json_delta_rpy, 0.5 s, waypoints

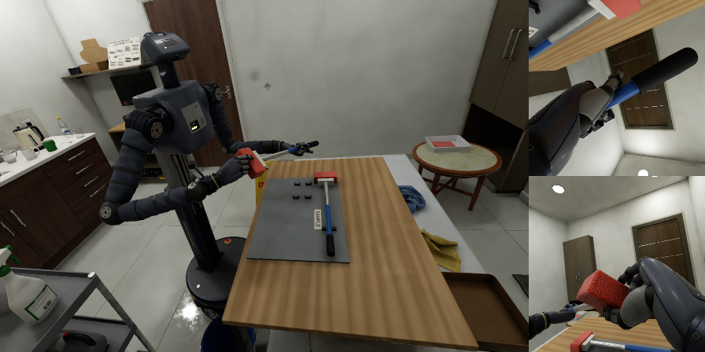R 421 -136 1159, 30 91 -29, 70 -1 71, 25, tips 16 17 124, 14 70 125, 6 45 63, -10 43 56, -22 41 51. L 577 226 1092, 77 23 59, -63 31 71, 0, tips 64 -97 79, 22 -39 61, 6 -39 53, -12 -37 47, -28 -41 61. Base. Camera 839 -858 1583, -38 77 -51, 92 36 -14

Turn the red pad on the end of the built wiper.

{"right": {"position": {"x": 0.9, "y": 0.5, "z": 0.3}, "rotation": {"roll": 5.1, "pitch": 17.2, "yaw": -4.7}, "grip": 0.10, "thumb": {"thumb_x": 2.1, "thumb_y": 41.0, "thumb_z": -15.0}, "index": {"index_x": 7.2, "index_y": -39.6, "index_z": -18.8}, "middle": {"middle_x": 0.0, "middle_y": 0.0, "middle_z": -0.1}, "ring": {"ring_x": -0.1, "ring_y": 0.3, "ring_z": -0.2}, "little": {"little_x": 0.4, "little_y": 0.0, "little_z": 0.0}}, "left": {"position": {"x": 0.5, "y": 0.7, "z": 0.9}, "rotation": {"roll": -1.4, "pitch": 0.4, "yaw": 0.1}, "thumb": {"thumb_x": 0.3, "thumb_y": 1.0, "thumb_z": 1.1}, "index": {"index_x": -0.2, "index_y": -2.1, "index_z": -2.6}, "middle": {"middle_x": -0.6, "middle_y": -4.9, "middle_z": 0.0}, "ring": {"ring_x": -0.5, "ring_y": -3.2, "ring_z": -1.1}, "little": {"little_x": -0.7, "little_y": -2.9, "little_z": -0.8}}, "base": {"forward": 0.2, "left": 0.0, "turn_left": 0.0}}
